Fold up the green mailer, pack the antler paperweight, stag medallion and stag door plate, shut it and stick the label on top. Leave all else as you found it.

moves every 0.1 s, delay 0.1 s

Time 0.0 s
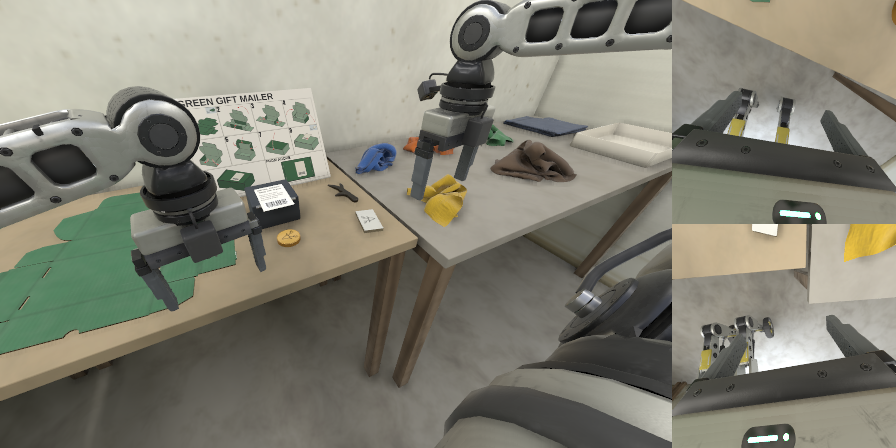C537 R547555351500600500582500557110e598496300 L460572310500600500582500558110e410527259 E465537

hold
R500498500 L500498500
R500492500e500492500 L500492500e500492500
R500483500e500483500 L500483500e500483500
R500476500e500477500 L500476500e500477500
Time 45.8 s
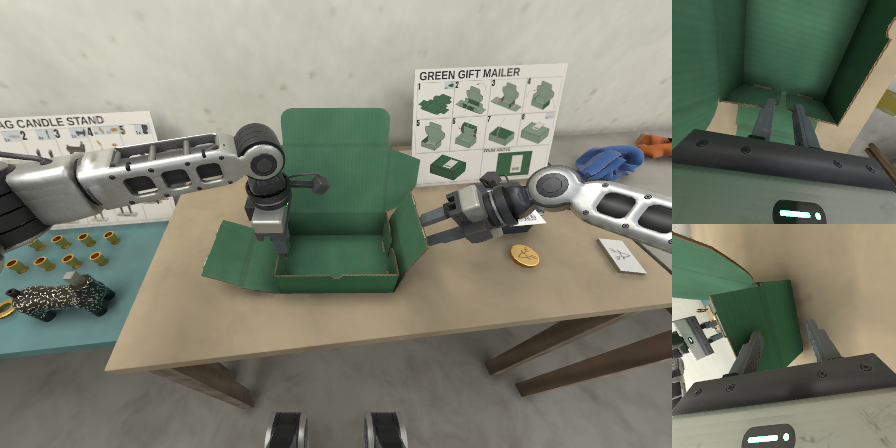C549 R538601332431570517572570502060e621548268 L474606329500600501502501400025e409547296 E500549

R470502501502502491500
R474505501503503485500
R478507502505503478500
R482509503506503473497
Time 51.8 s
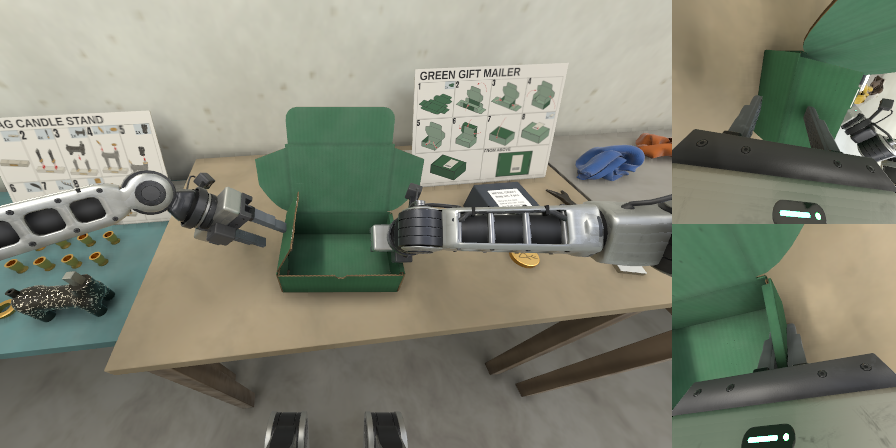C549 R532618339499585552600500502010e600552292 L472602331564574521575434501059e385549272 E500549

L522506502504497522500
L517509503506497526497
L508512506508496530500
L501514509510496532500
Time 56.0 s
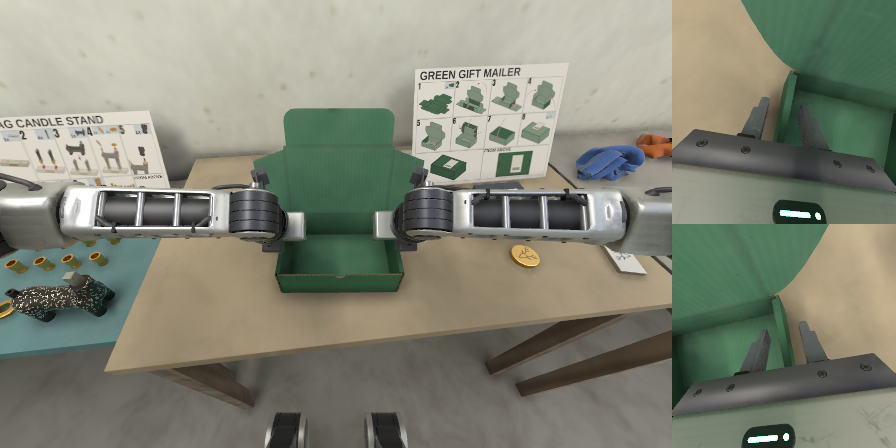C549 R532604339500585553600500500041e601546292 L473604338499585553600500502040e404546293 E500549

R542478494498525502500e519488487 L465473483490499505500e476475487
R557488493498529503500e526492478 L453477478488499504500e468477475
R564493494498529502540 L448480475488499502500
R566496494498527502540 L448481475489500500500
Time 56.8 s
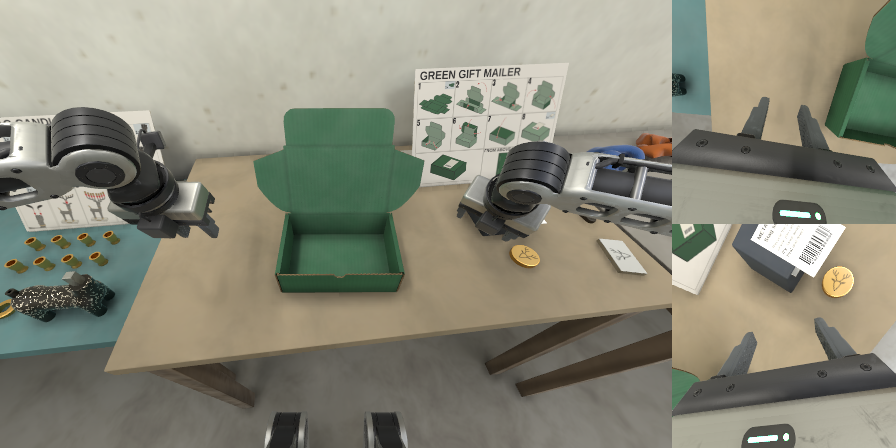C549 R586597334530589535570504428081e622538270 L437587320500596527600500500040e379532265 E500549

R565502496498524502500 L495498498498500499500
R565503497498524502500
R565504497498524501500
R564504497498523501500
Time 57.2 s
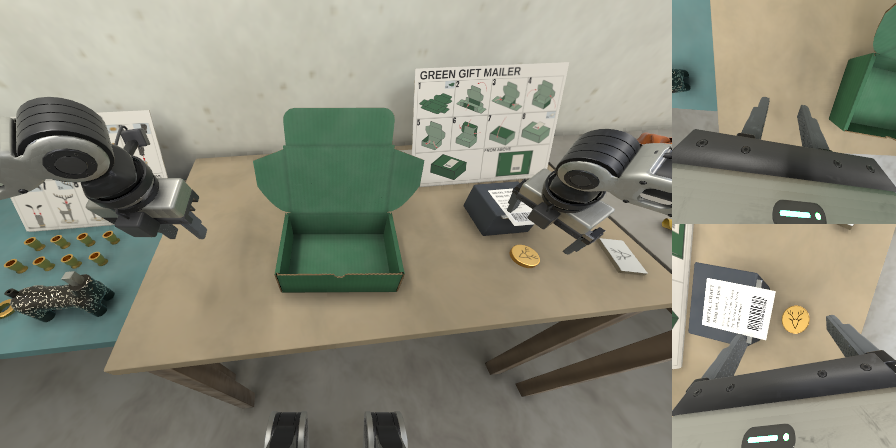C549 R610598333537590522544504410110e627536260 L437586320500597526600500500040e378532264 E500549

R564505497498524502500
R564505497498525502500
R563507497498525502500
R560509499499525502500e496501511
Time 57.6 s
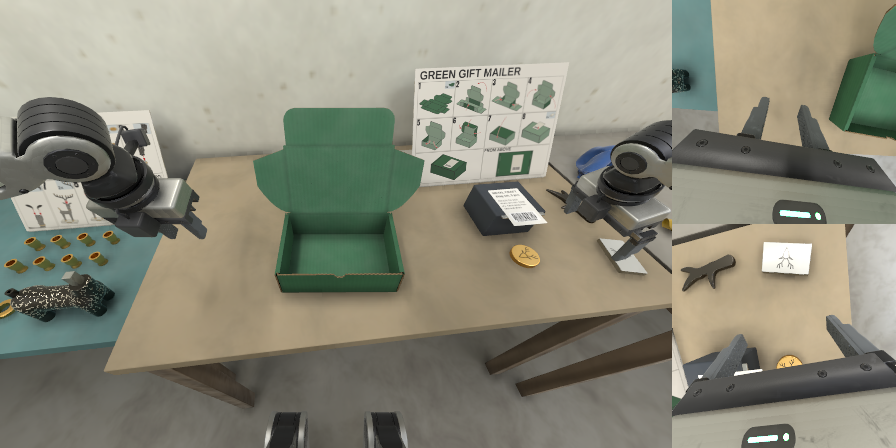C549 R638600332539592505509501400110e627537259 L437586320500597526600500500040e378532264 E500549

R555510501499523501500e492502519
R545510503499514500500
R532511503499505500500
R517508503500501500500
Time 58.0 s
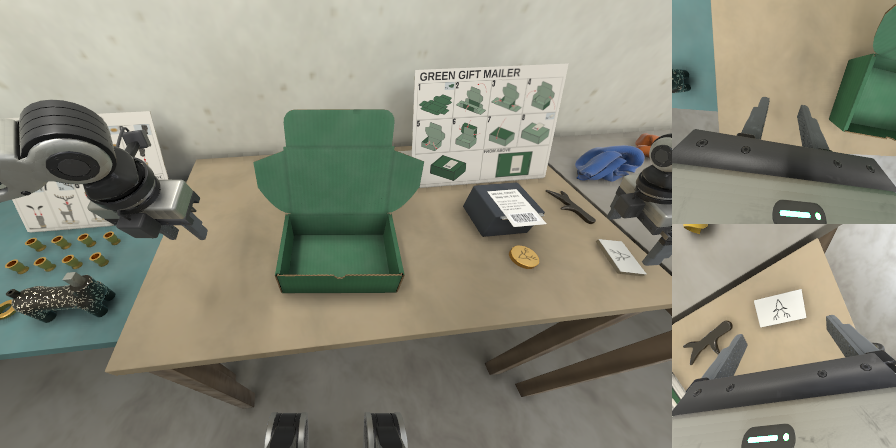C549 R658606333537593494486499401110e624539266 L437587320500597526600500500040e378532264 E500549

hold
R500500501
hold
R501502500
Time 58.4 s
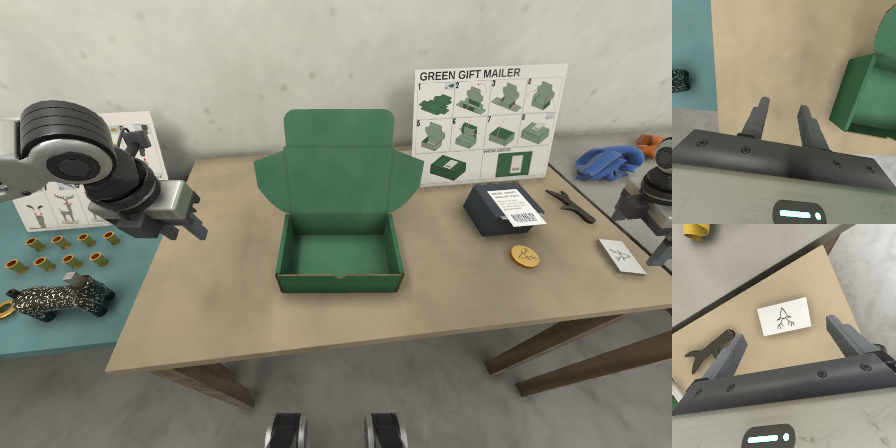C549 R658606333537593495486500401110e623540267 L437587320500597526600500500040e378532264 E500549

R504513501
R507525502
R509529501
R510525499
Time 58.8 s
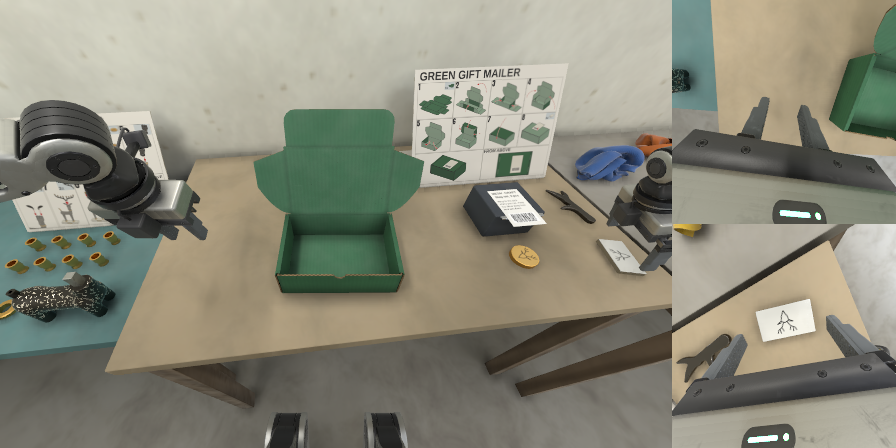C549 R662616333537593494486500401110e621543270 L437587320500597526600500500040e378532264 E500549

R508519499
R505513500
R503508500
R502504500
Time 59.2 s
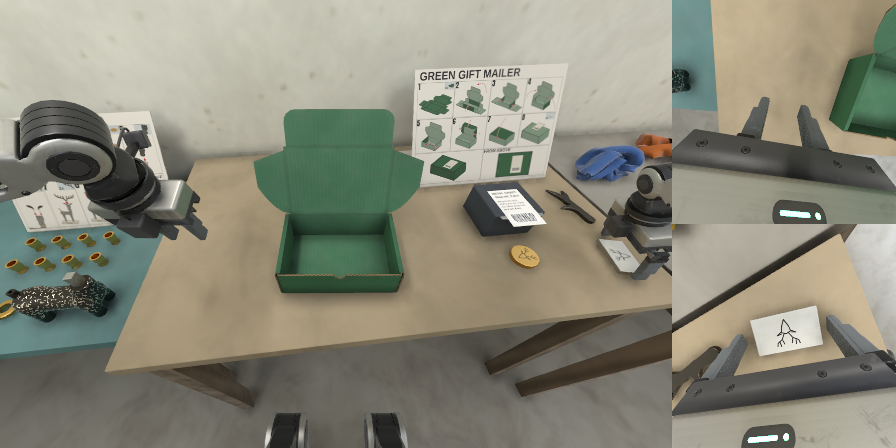C549 R664621333537593495486500401110e619546272 L437587320500597526600500500040e378532264 E500549

hold
R500500500
R499500500500500500460
R500500500500500500460
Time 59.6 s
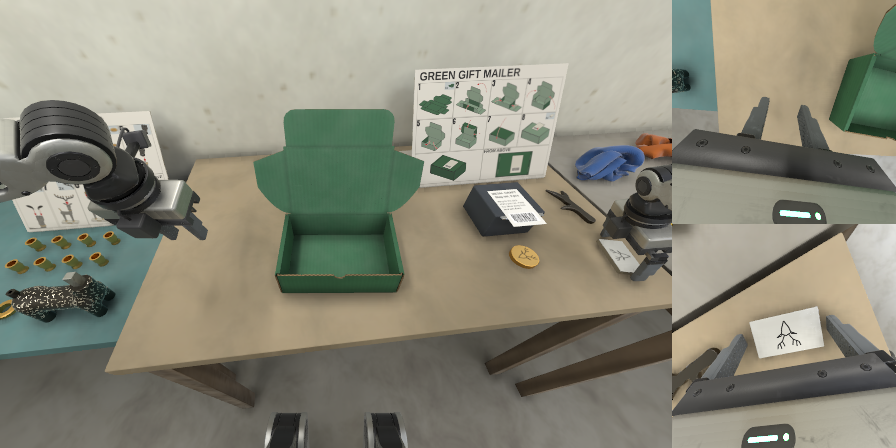C549 R664621333537593495486500401089e619547273 L437587320500597526600500500040e378532264 E500549

R500500500500500500460
R500500500500500500490
R500500500500500500490
R500500500500500500490
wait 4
R500494500
R500487500
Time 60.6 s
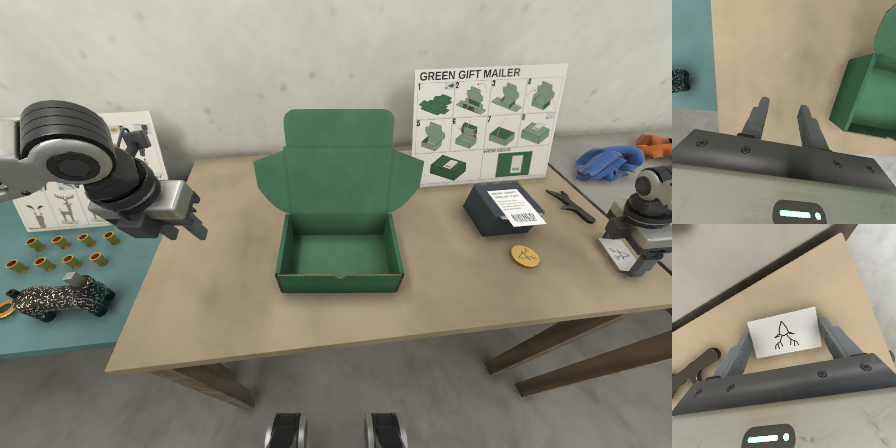C549 R664620333537593495486500401090e619546272 L437587320500597526600500500040e378532264 E500549

R501477500
R497471499
R480473493
R461479486500499500500
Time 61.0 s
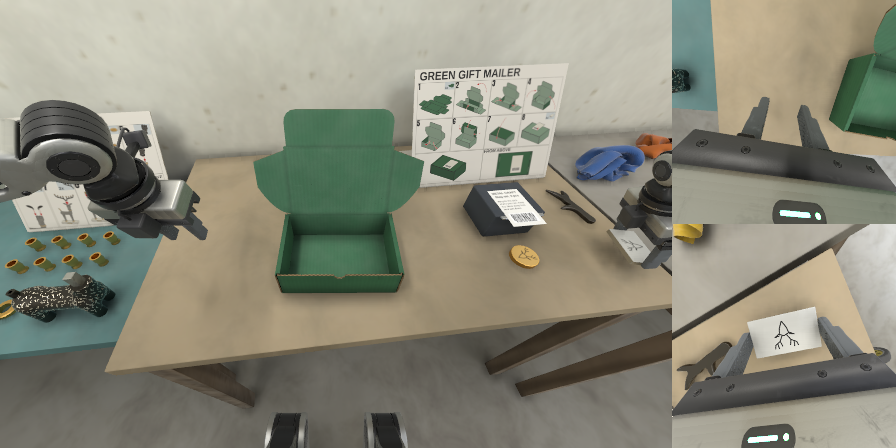C549 R658609331537593495486500401090e623541267 L437587320500597526600500500040e378532264 E500549

R447483486500491501500
R440485490500483503500e511488476
R437487495500476504500e507490483
R435489499501473504500e505492487
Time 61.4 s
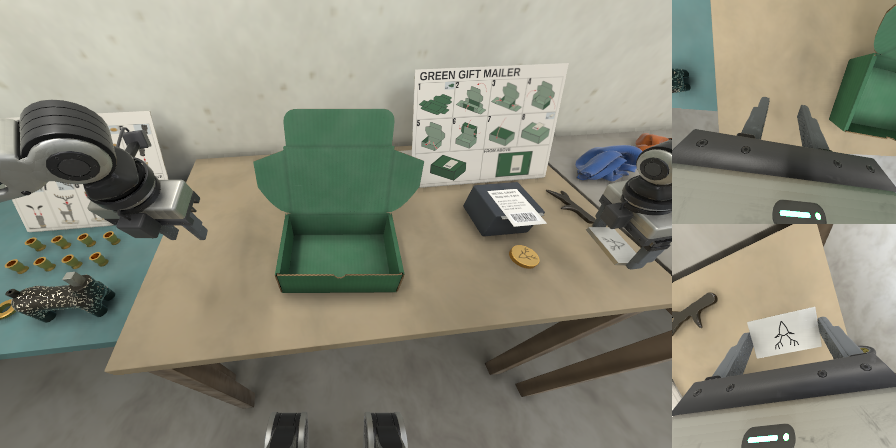C549 R633603328534594505513501401090e628536256 L437587320500597526600500500040e378532264 E500549

R434491501501471503500
R434491503501471503500
R434492505501472502500
R433493506501472502500
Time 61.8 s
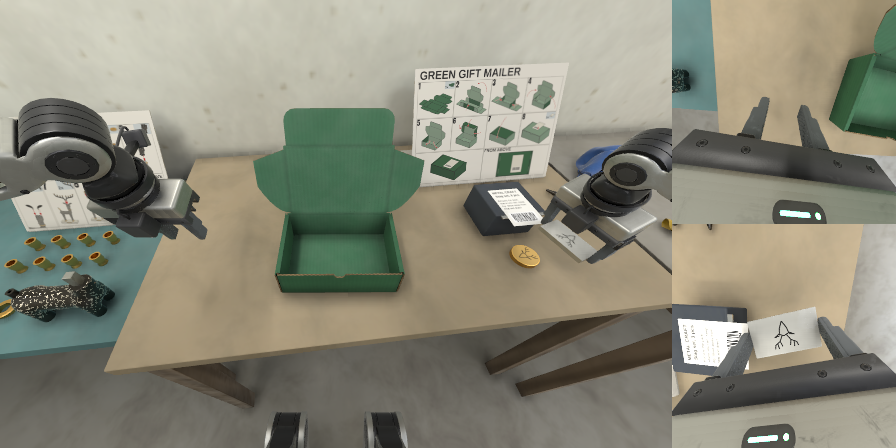C549 R605599329526595520552504415090e628535256 L437587320500597526600500500040e378532264 E500549

R433494507501472501500
R434494507501473501500
R435495508501473500500e487502530
R435495508501473499500
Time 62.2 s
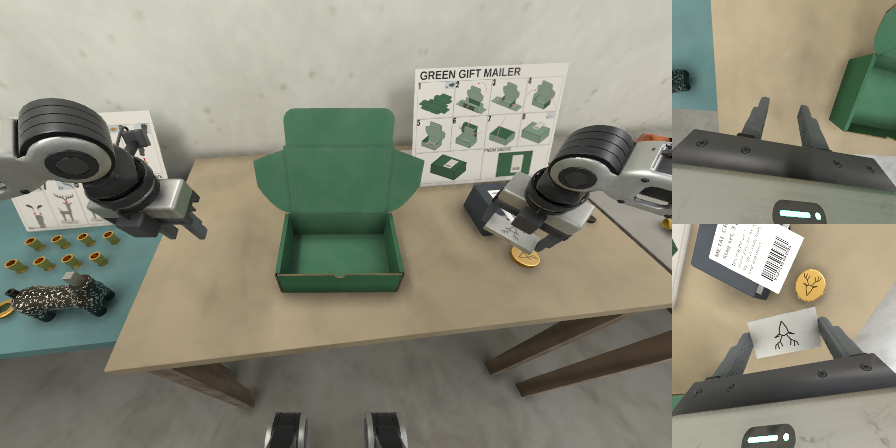C549 R577596332516594530582505442090e624537267 L437587320500597526600500500040e378532264 E500549

R435495509502472498500
R435496509502472498500
R435497509501472498500
R435498510501473498500e466503538
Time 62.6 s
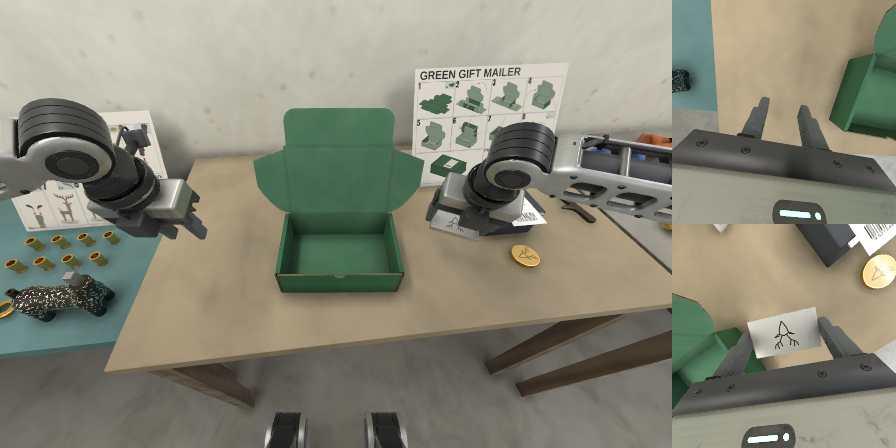C549 R553595335507593535597503475090e613540282 L437587320500597526600500500040e378532264 E500549

R435499510501477498500e460503538
R436499509501483498500e456503536
R438501509501491499500e452504533
R443503508e450505528
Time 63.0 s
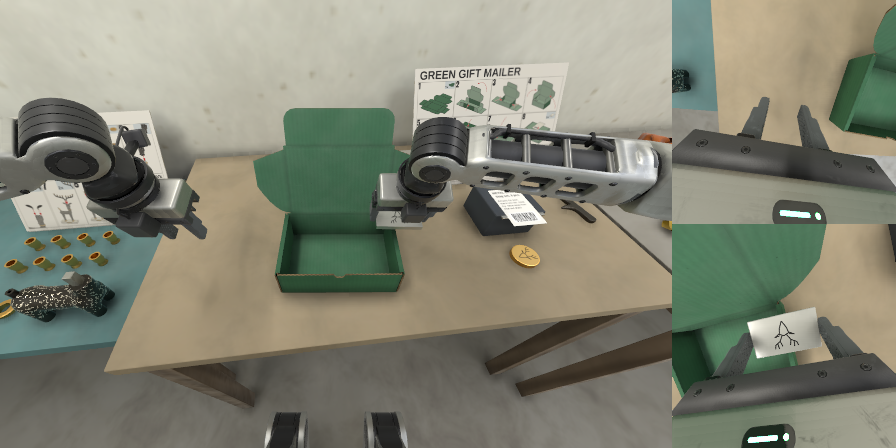C549 R526595339500593537600500501090e595541298 L437587320500597526600500500040e378532264 E500549

R454506506e457506520
R466507504e469506512
R482506502e485504505
R494502500
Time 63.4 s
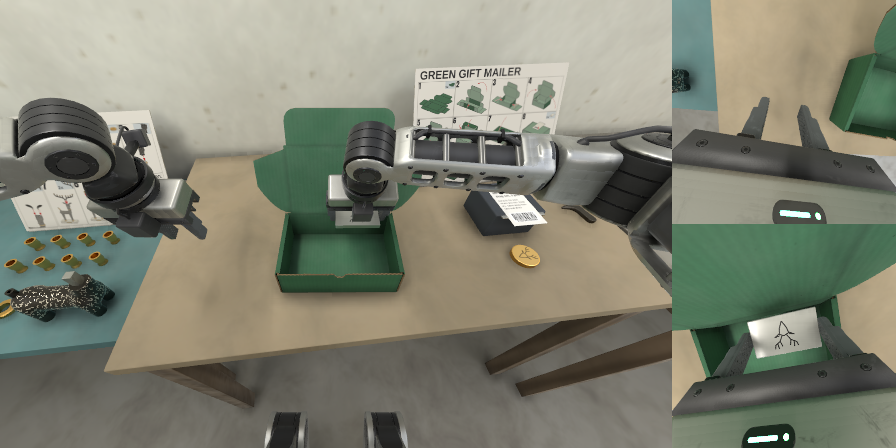C549 R510598341500593537600500501090e581544304 L437587320500597526600500500040e378532264 E500549

hold
hold
R501516501
R501532501
R501540500
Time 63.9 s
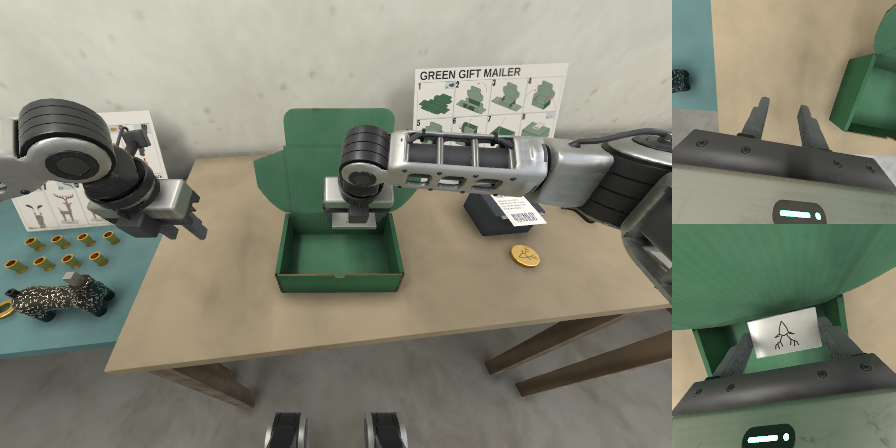C549 R511605341500593537600500501090e580547303 L437587320500597526600500500040e378532264 E500549

R500537500
R500530500
R500521500e497509498
R500513499e498503500
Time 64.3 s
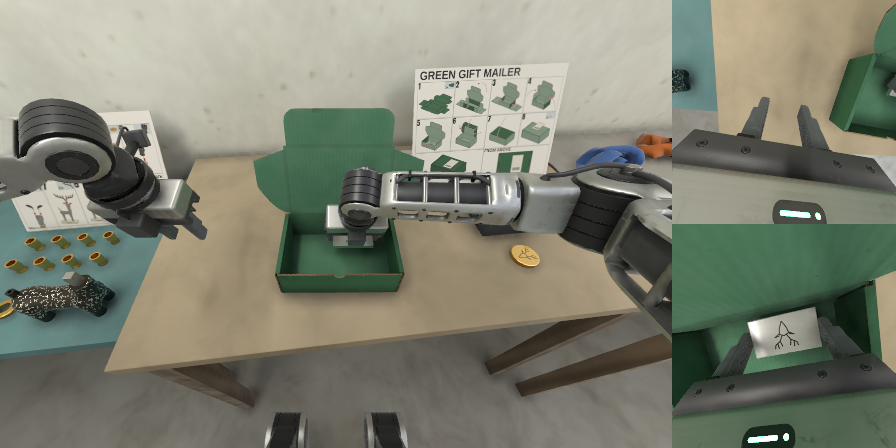C549 R511617341500593537600500501090e579554301 L437587320500597526600500500040e378532264 E500549

R500508499500500500515
R500503500
hold
hold
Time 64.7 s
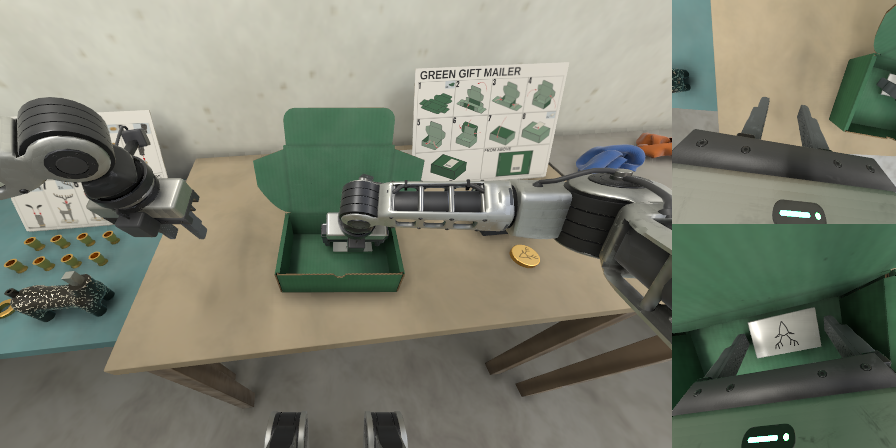C549 R510619341500593537600500501105e579554302 L437586320500597526600500500040e378532264 E500549

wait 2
R500490500
R500479500
R500466500
R500459500
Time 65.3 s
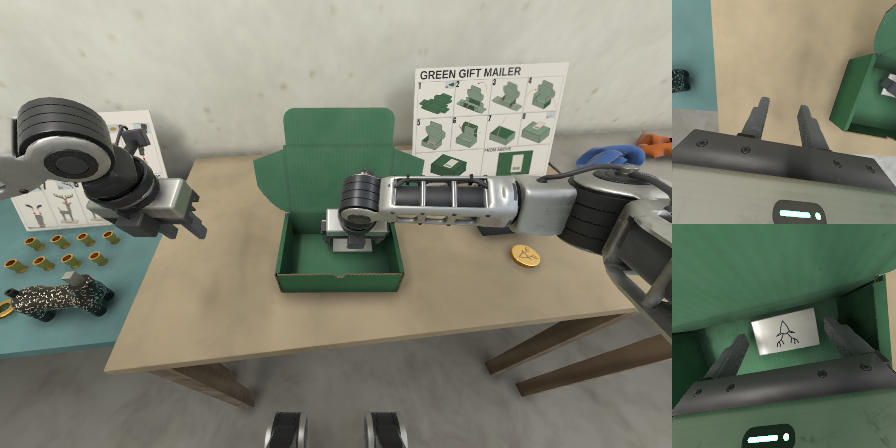C549 R511614341500593537600500501105e580550302 L437587320500597526600500500040e378532264 E500549

R500457500e504479504
R503463499499502501500e504480503
R520477494495515505500e517488496
R540491487491528509500
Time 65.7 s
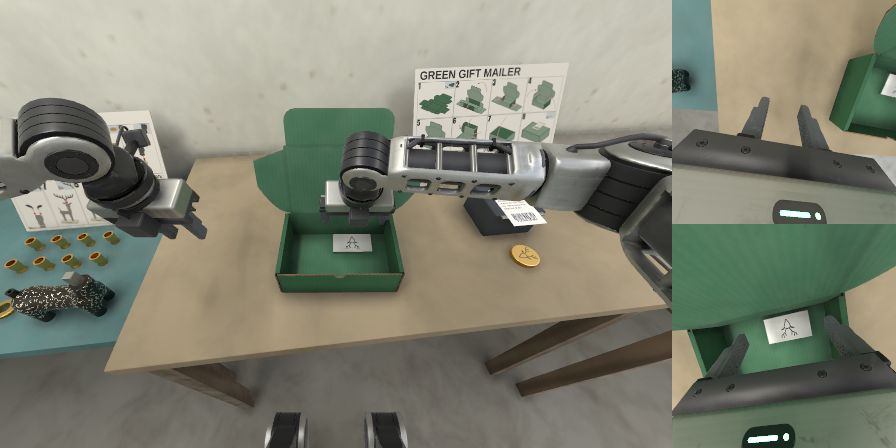C549 R512597340500593536600501497105e584543303 L437587320500597526600500500040e378532264 E500549

R554499486490534511500 L500500500
R559502487491535511500
R561503489492534510500
R561504491493533510460
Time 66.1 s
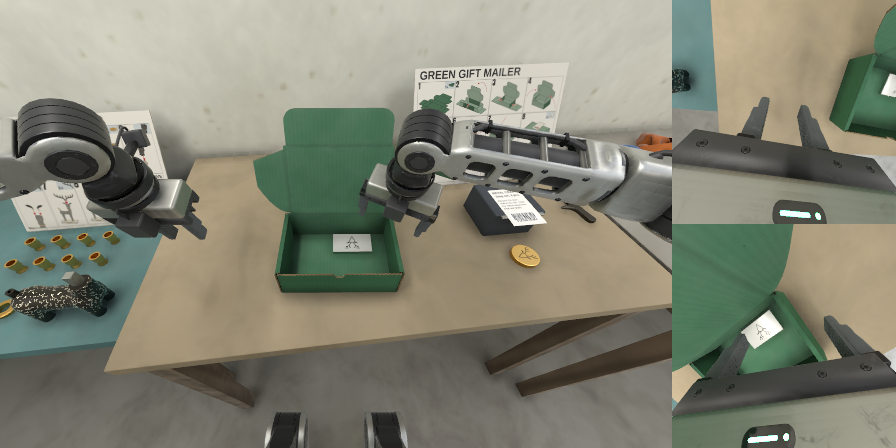C549 R538596334499597522582514444105e604545291 L437587320500597526600500500040e378532264 E500549

R560504493495532510460e541494460
R560505494496532509460
R560505495496532509483
R560505496497531509500
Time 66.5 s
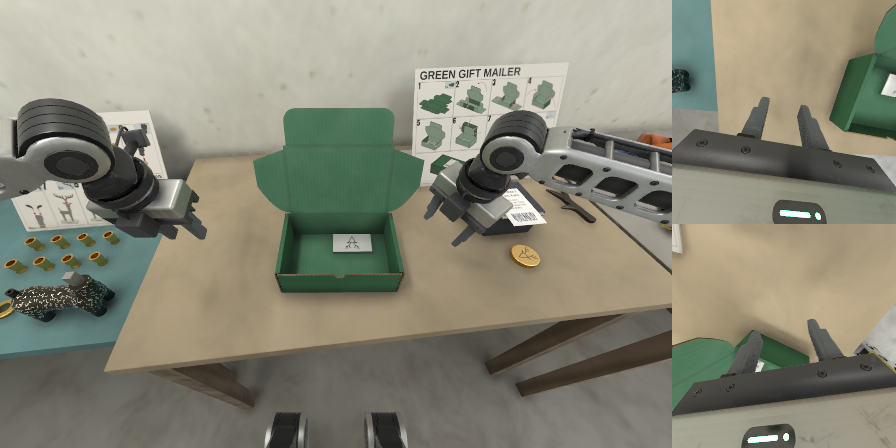C549 R561598332495598518549518415055e620543273 L437587320500597526600500500040e378532264 E500549

R560504496498531509500
R560505496499532509500
R561505497499532509500
R561505498500532509500
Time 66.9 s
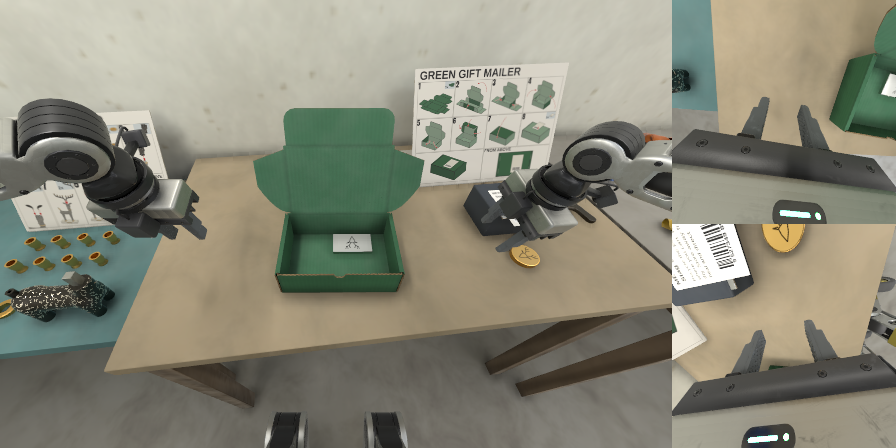C549 R590600330489598519497519402055e628539256 L437587320500597526600500500040e378532264 E500549

R561505498501533509500
R561505498501533509500
R561505498502533509500
R561506498503533508500
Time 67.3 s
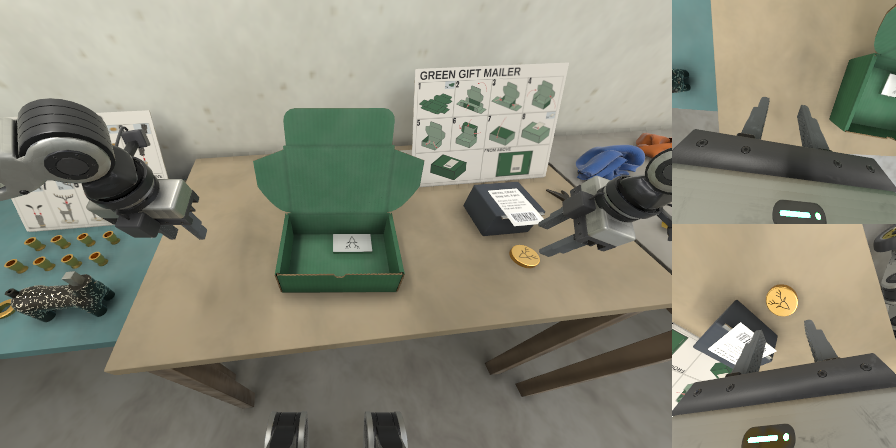C549 R613602330486596525454516413055e631534245 L437587320500597526600500500040e378532264 E500549

R561506499504534508500
R562505499504535508500
R563505498505536508500
R562505497507537508500
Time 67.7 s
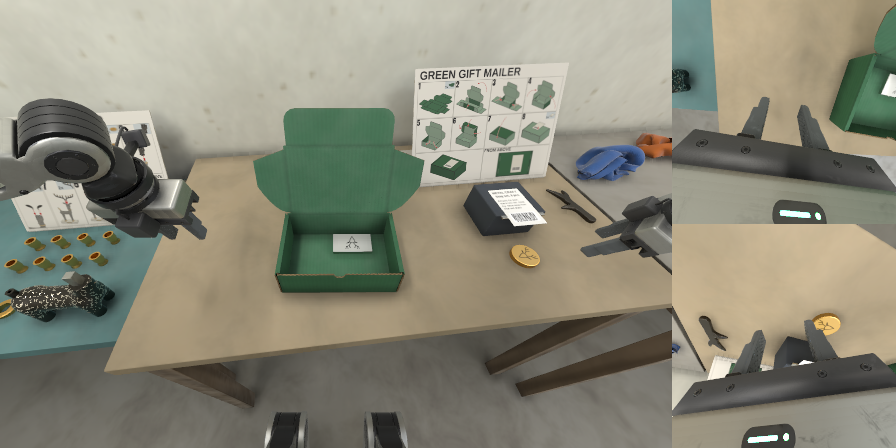C549 R639604329490592537415512448055e631533241 L437587320500597526600500500040e378532264 E500549

R560504497508537508500
R557503496508536507500
R547503496508532506500
R536502497507527504500
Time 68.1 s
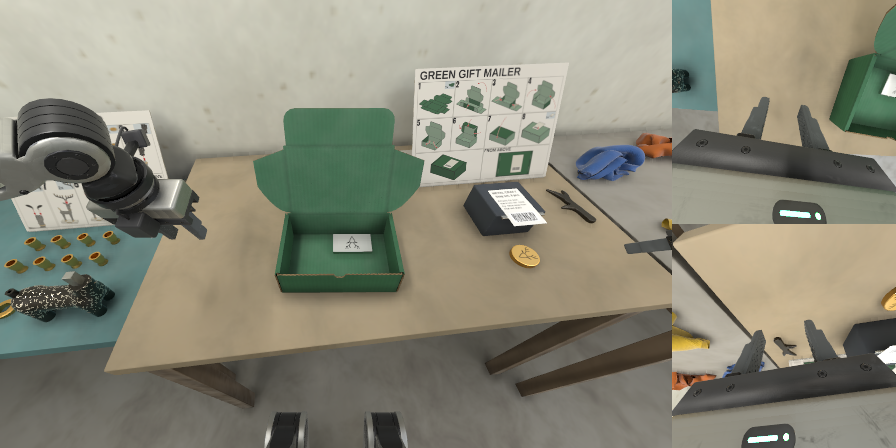C549 R666606328505586550400502506055e631533241 L437587320500597526600500500040e378532264 E500549

R520501498504516502500
hold
hold
hold
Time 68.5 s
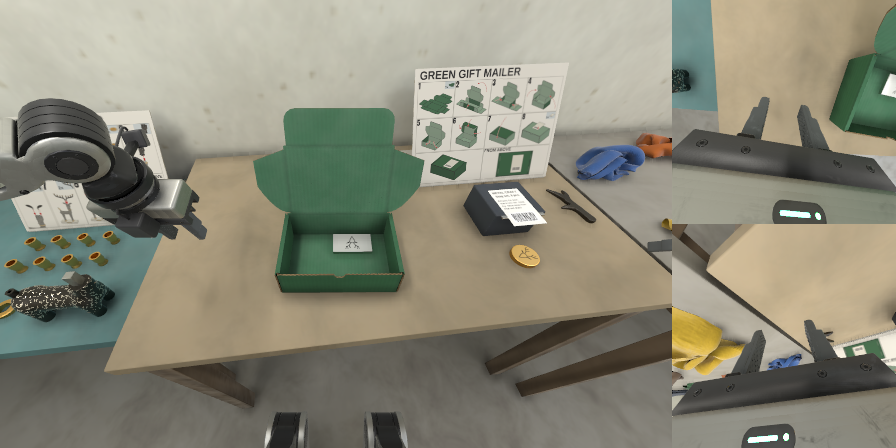C549 R671607327510585552402500520055e631533241 L437587320500597526600500500040e378532264 E500549

hold
B499500499
B491500489
B478501472
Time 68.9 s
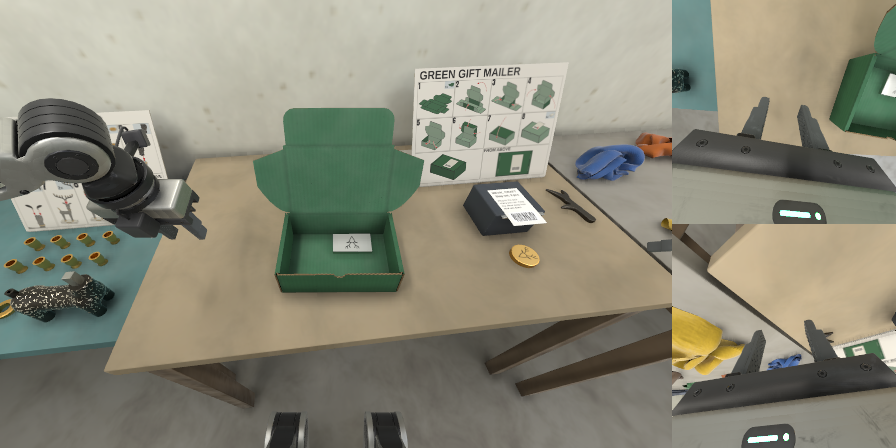C549 R671607327511585552402500520055e631533242 L437587320500597526600500500040e378532263 E500549

R501499497 B466501456
L501498498 B462501452
B468501460
B483501478
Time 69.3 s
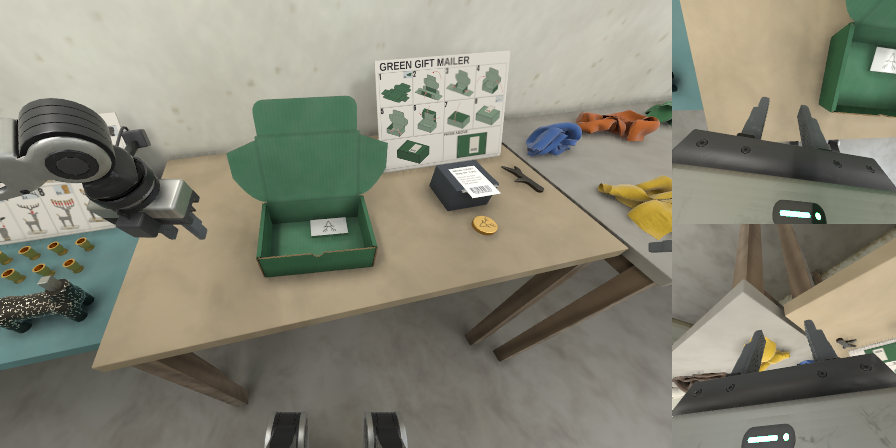C549 R671607327510585552402500520055e631533241 L437586320500597526600500500040e378532264 E500549

B501500487
B518500478
B531499460
L501501501 B537499449
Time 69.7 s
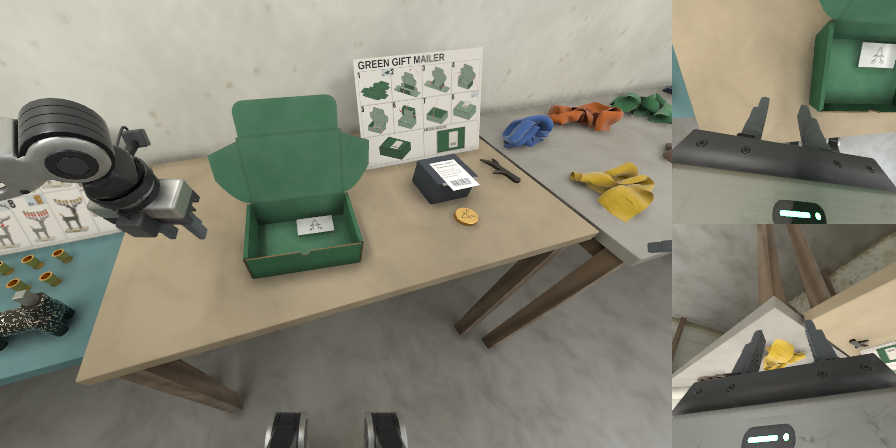C549 R671606327511585552402500520055e631533241 L437587320500597526600500500040e377532259 E500549

R501501500 B536498450
B527499461
B514499480
R499499500 L499499498 B504500501
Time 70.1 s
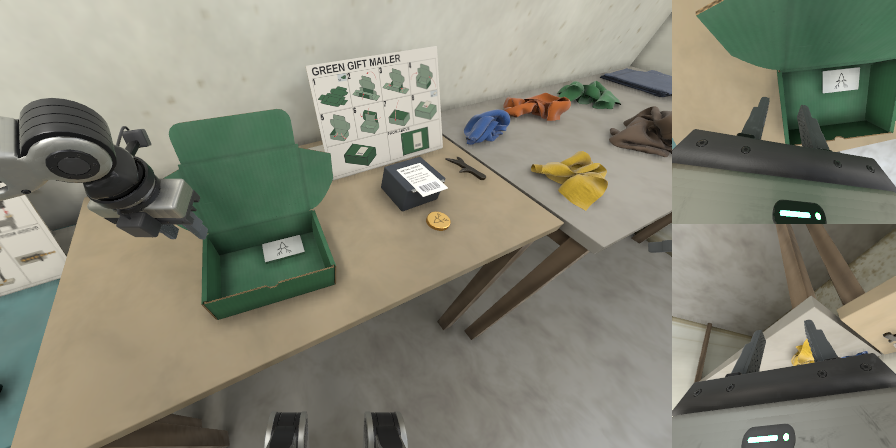C549 R671607327510585552402500519055e631533240 L437587320500597526600500500040e378532263 E500549

B502500520
B506500536
R499500503 L499501501 B510500550
L499500500 B513501561
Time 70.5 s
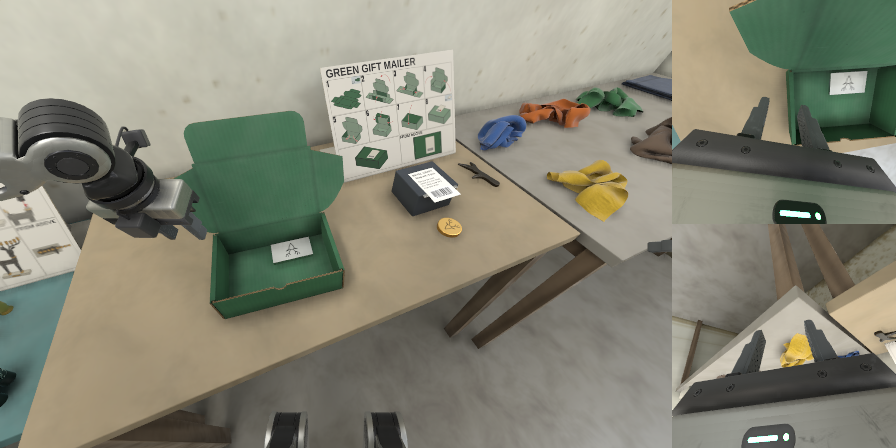C549 R671607328510585552402500519055e632533237 L436587320500597526600500500040e379532266 E500549

R498500502 B515501568
L499500500 B516501571
B516501570
B515501566
